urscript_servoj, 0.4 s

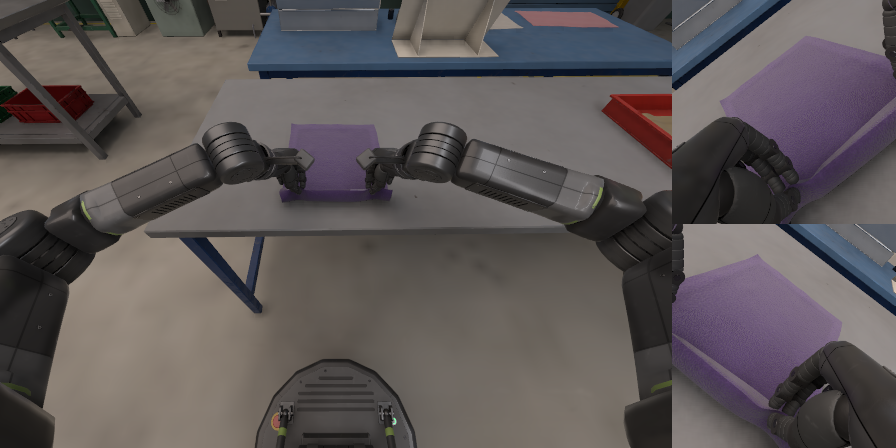R joints 85 41 -79 109 49 -67 64, 554 -87 46, 5 15 -99, 98 19 8, 1, tips 15 38 124, 21 55 126, 4 54 125, -13 49 122, -27 51 109. L joints 77 39 -69 110 46 -72 59, 552 89 47, 5 -15 -99, -98 19 -8, 1, tips 16 -39 123, 22 -56 125, 4 -53 124, -13 -50 122, -28 -52 110. Torso joints 191. Base. Head 0 46. Camera 148 0 463, 58 0 -81, 0 -100 0
servoj([1.4792, 0.7095, -1.3714, 1.9071, 0.8525, -1.1703, 1.1117]) # right
rq_move(252) # right
set_thumb([0.015, 0.038, 0.124]) # right
set_index([0.021, 0.055, 0.126]) # right
set_middle([0.004, 0.054, 0.125]) # right
set_ring([-0.013, 0.049, 0.122]) # right
set_little([-0.027, 0.051, 0.109]) # right
servoj([1.3441, 0.6847, -1.1990, 1.9167, 0.8062, -1.2616, 1.0345]) # left
rq_move(253) # left
set_thumb([0.016, -0.039, 0.123]) # left
set_index([0.022, -0.056, 0.125]) # left
set_middle([0.004, -0.053, 0.124]) # left
set_ring([-0.013, -0.050, 0.122]) # left
set_little([-0.028, -0.052, 0.110]) # left
set_torso([0.191])
set_base([0.000, 0.000, 0.0000])
set_head([-0.0010, 0.7985])

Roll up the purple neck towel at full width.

servoj([1.5279, 0.6337, -1.3458, 1.6981, 1.1345, -1.2371, 0.9491]) # right
rq_move(255) # right
set_thumb([0.016, 0.054, 0.119]) # right
set_index([0.020, 0.047, 0.123]) # right
set_middle([0.004, 0.051, 0.123]) # right
set_little([-0.027, 0.050, 0.109]) # right
servoj([1.4137, 0.6060, -1.1839, 1.7030, 1.0625, -1.3386, 0.9038]) # left
rq_move(255) # left
set_thumb([0.017, -0.050, 0.119]) # left
set_index([0.021, -0.049, 0.122]) # left
set_middle([0.004, -0.051, 0.123]) # left
set_little([-0.027, -0.052, 0.110]) # left
set_torso([0.192])
set_base([0.000, 0.000, 0.0001])
